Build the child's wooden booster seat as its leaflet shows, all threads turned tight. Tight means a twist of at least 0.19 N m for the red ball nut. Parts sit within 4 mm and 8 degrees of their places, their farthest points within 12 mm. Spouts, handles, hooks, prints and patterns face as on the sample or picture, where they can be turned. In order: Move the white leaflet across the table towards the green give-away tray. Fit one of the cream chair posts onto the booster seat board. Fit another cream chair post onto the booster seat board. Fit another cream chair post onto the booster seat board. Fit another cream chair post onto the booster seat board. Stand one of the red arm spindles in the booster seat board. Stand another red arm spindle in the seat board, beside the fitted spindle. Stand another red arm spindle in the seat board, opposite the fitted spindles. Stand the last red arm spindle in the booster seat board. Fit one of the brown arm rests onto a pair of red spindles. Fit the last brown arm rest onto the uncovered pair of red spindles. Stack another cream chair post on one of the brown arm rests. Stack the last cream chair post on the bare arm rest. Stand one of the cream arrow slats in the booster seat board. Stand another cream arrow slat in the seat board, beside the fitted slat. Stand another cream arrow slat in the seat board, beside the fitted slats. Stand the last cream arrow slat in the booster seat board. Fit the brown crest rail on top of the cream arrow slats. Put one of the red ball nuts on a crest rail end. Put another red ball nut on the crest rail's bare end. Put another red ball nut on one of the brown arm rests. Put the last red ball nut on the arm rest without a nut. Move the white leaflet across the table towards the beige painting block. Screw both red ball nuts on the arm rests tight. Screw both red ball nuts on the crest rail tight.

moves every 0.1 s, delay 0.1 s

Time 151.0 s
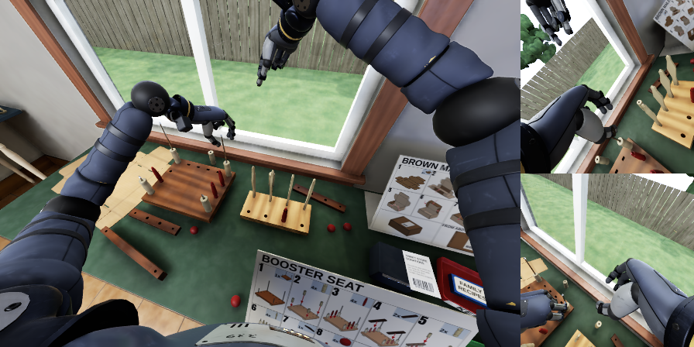C549 R500547381462592504501497600025t515519624i515574625m506543574r490540566l478539560e577533306 L474588363517598514424522439030t514476624i524430625m506431625r490460566l479461559e395589299 E507548

L551497482
L552498482500501500500
L552499482
L551501482
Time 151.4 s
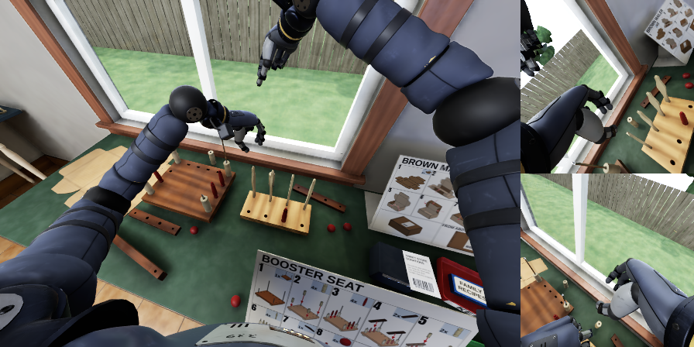C549 R500547381462592504501497600025t515519624i515574625m506543574r490540566l478539560e577533306 L500587354517598513423522440030t514476624i524430625m506431625r490460566l479461559e413591309 E507548

L549507479500501499500
L544516477
L534529476501501500500
L524539476501501500500
